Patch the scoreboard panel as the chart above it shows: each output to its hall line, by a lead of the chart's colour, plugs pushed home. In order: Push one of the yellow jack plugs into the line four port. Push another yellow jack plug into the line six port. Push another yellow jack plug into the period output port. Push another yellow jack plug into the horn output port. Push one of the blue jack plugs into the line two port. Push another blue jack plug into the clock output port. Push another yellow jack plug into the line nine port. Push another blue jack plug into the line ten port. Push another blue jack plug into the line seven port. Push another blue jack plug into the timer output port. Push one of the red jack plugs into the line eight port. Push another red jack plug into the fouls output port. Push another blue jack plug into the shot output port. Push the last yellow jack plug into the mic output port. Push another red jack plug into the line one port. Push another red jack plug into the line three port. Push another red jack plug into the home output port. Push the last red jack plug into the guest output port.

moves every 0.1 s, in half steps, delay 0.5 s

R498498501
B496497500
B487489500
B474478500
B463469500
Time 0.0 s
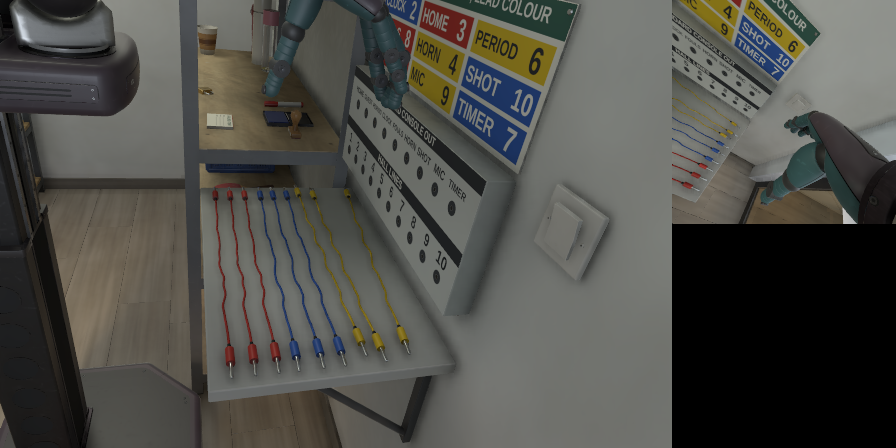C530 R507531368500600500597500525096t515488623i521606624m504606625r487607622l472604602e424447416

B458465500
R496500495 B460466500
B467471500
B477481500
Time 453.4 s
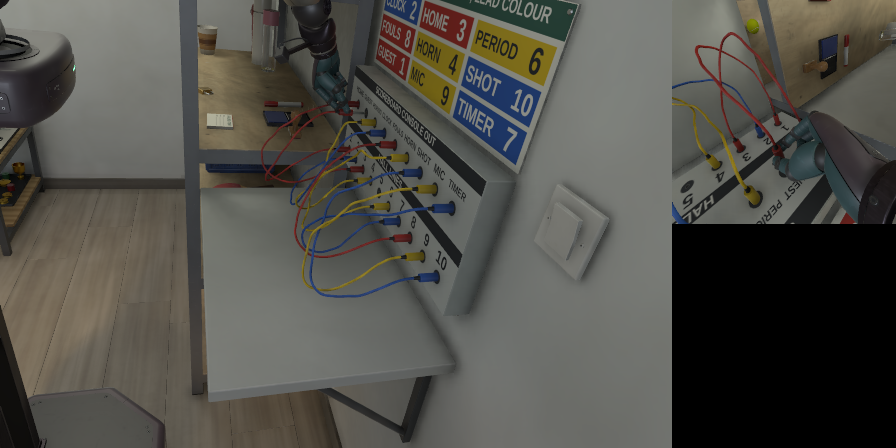C530 R519582518569570484467551579002t516535624i516559627m507546563r490543555l478542551e455478447

R504500499
R511500500
R518500502
R524498501
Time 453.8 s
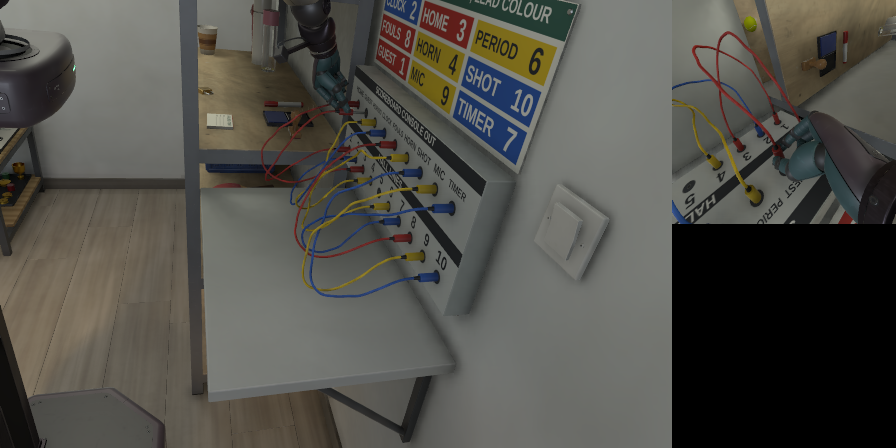C530 R519582518569570482469550581002t516535624i516559627m507546563r490543555l478542551e454477447

R524498501
R522498502
R517498500
R517496500t498520492i504478491
R512500497t499523490i505475489
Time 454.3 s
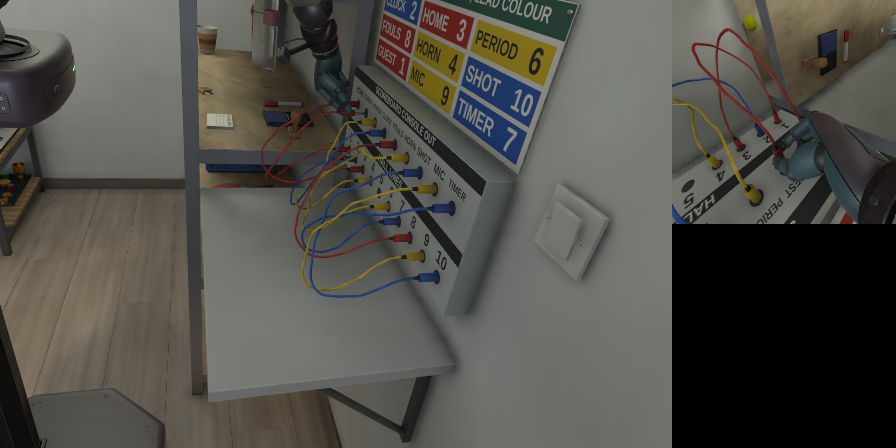C530 R521582518569570482469550581002t516535624i516559627m507546563r490543555l478542551e455479447

R507498497499502498500t499526489i505472487
Rt500529487i506469485
Rt501532485i507467483
Rt501534484i507465482
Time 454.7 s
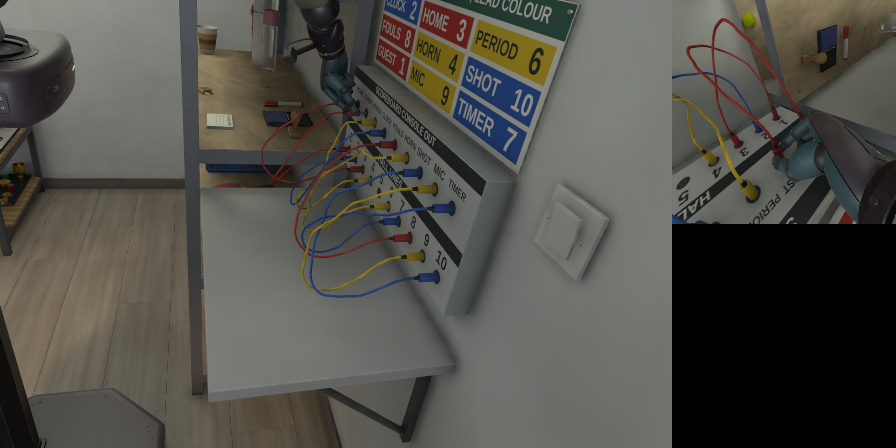C530 R525582519569571482469550581002t517535624i516559627m507546563r490543555l478542551e457482447

hold
hold
hold
R502500495t500519493i504479492
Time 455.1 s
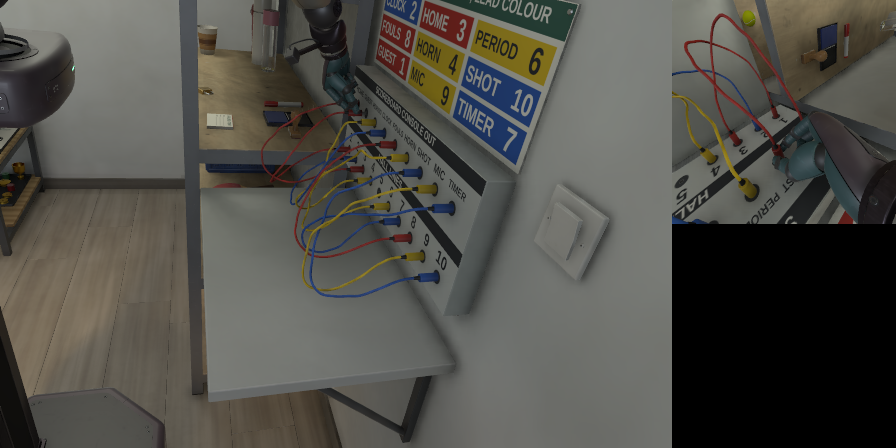C530 R525582519569570482470551581001t517535624i516558626m507546563r490543555l478542551e457482448

R499500496t500502500i500498500
R493502494t500498500i499502500
R484504491t499496500i498503499
R471502486t499493499i498508498m500500502r500499502l500499501
R460498486t499493499m500498504r500498504l500498504
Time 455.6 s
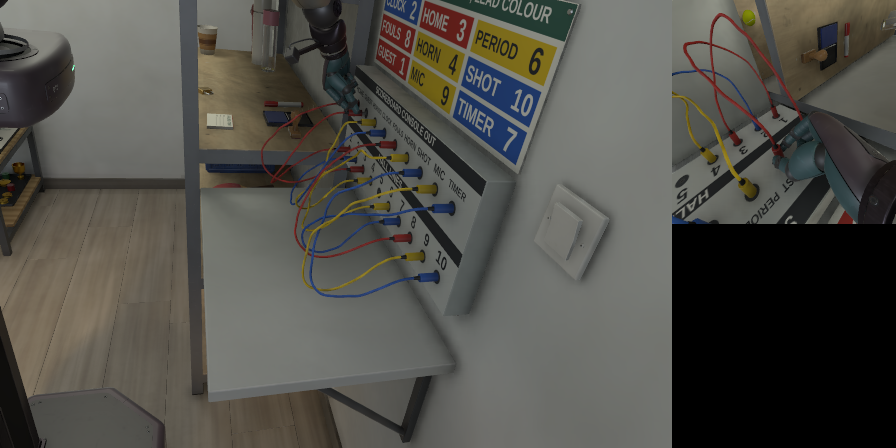C530 R525582519569570482470551581002t517535624i517558627m507546563r490543555l478542551e457482448

R465496488t499497500i499504499m500498507r500498507l501497504
Rt499500500i500499500m500499504r500500505l501499505
Rr500500503
Rt499501500m500500502r500500502l500500503
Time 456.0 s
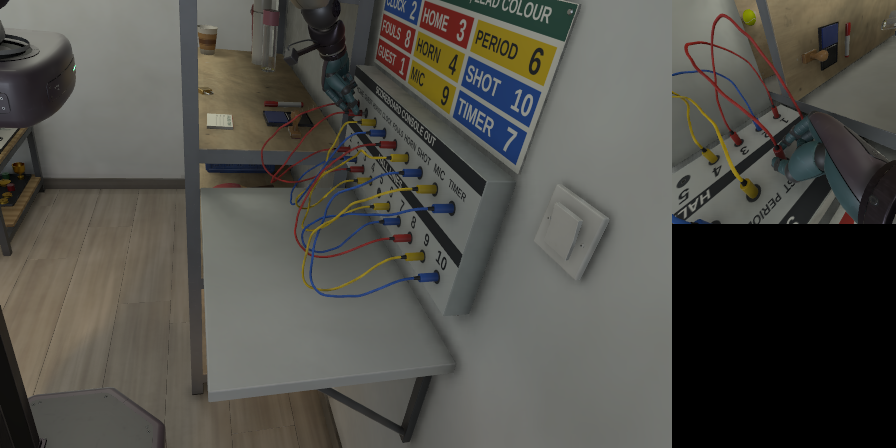C530 R523583518569570482470551581010t517530624i516565626m507545564r490542557l478541551e456480448

Rr500500502
R497498497r500500502l500500502
Rt500504500i500495500m499500504r500499502
Rr500499502
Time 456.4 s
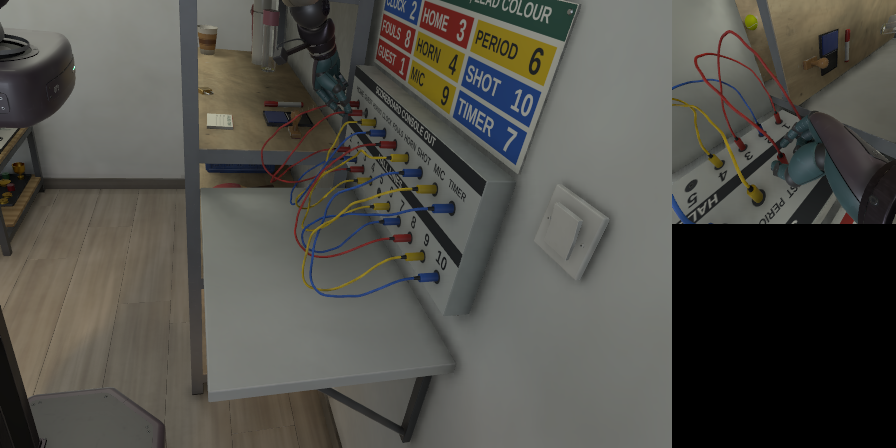C530 R519582518569570482470551581012t516528624i515566625m507544569r490542562l479539557e454477448

Rt500504500i501494500
Rt500503500i501494500
Rt500503500i501495500
Rt500503500i501494500
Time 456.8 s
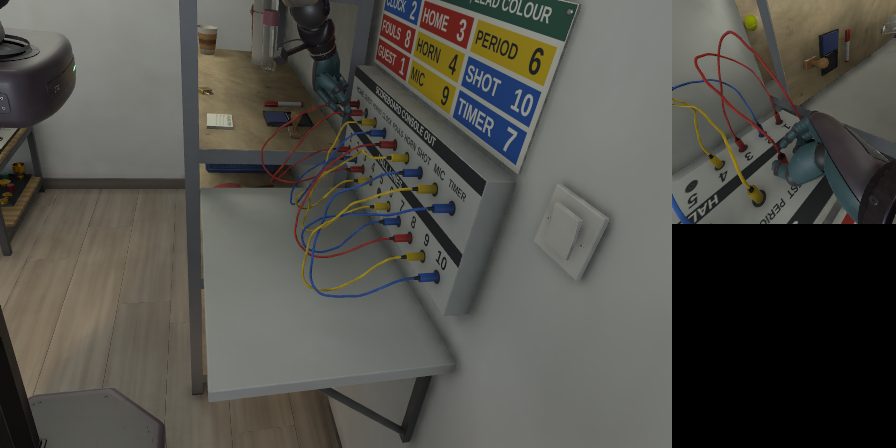C530 R519582517569570482470551581010t515529624i515565626m507543571r490541565l478539559e454477448

Rt500504500i501494500
Rt500504500
Rt500504500i500500499
Rt500504499i501492498
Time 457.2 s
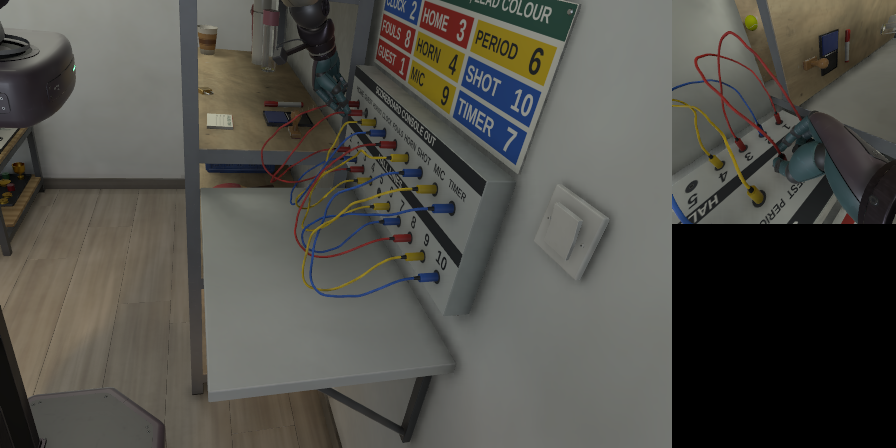C530 R519582518569570482470551581001t515534624i516557626m506543574r490540566l478539559e454477448

Rt501511497i502485495m500500497r500500497l501500498
Rt501518494i503479492
R503498497t501518493i503479491m501500497r500500497l501500497
R512496497m501500497r500500497
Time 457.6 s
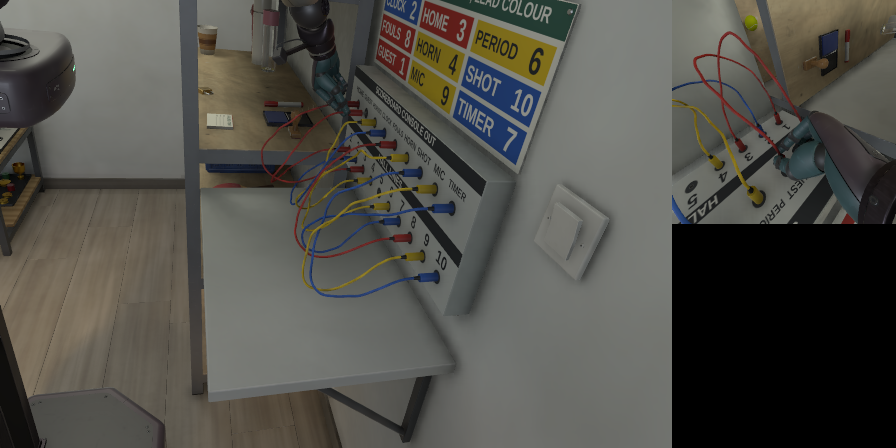C530 R519582518569570482470551581000t515536625i517554626m506543574r490540566l478539559e454477448

R523496498m500500497r500500497l501500498
R532496498m500500497r500500497l500500498
R541494501m500500497r500500497l500500498
R548494501
R543494500m500500497r500501497l500501498
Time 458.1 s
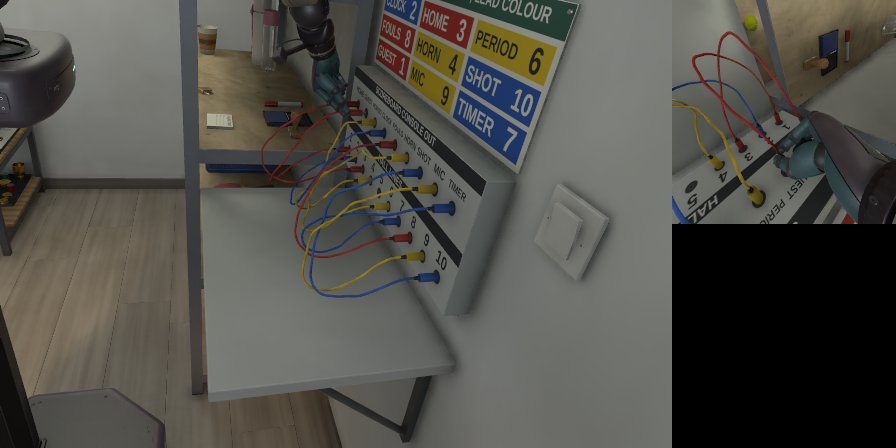C530 R519582518569570482470551581000t516537624i518553626m507543570r490540562l479539556e454477448

R533494498
hold
Rm500501498r499501499l500501499
hold
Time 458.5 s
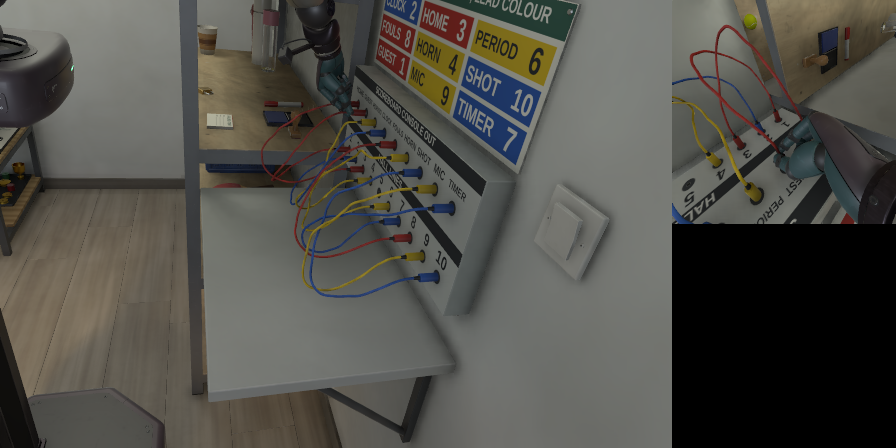C530 R523582518568571481469551580000t517539624i518554626m507544567r491540559l479539554e456481448

hold
Rr500501499l500501499
R524494495t497512496i501481493m500500501r500501500
R514494492t497500499i500496498m500499505r500500502l501498502
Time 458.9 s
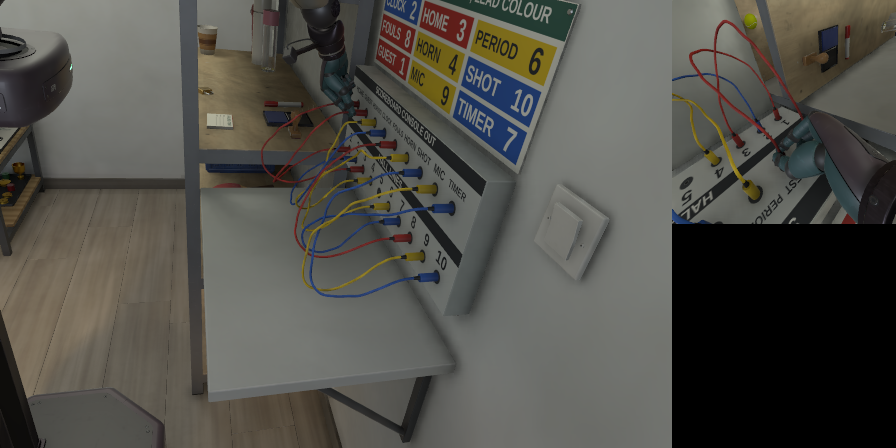C530 R523582519568571481469551580000t519539623i518554626m506544564r490541557l478541552e457482447

R498492490t495485501i496512499m500501507r500498507l501497506
R478490487t493479501i493519499m500501508r500498508l501498505
R456480487t495479501i495520498m500500506r500499506
R430474486t499490500i497514498m500499504r500501503l500500502
R411470481t500497500i499504499r500500502
R398468471t500501500i500499500l500500502
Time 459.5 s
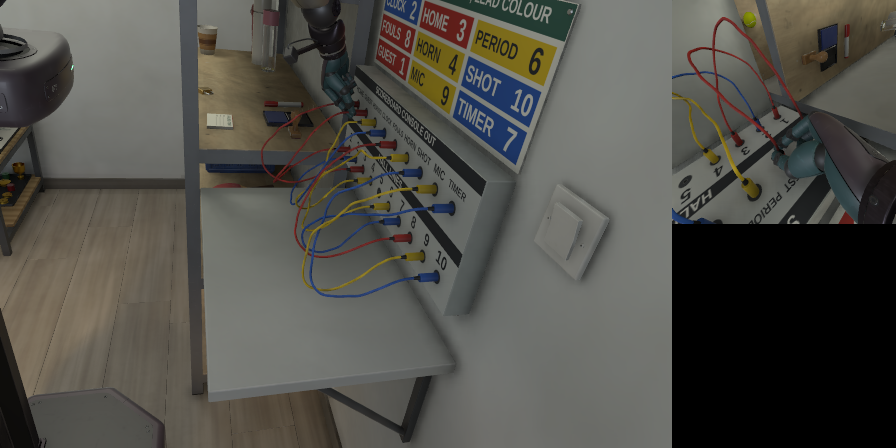C530 R524582518568571481469551580000t519537623i520558627m506544567r490541559l479540554e457481447

R390470459t500501500i500497501l500500502
R383472449
R378472440
R379470433
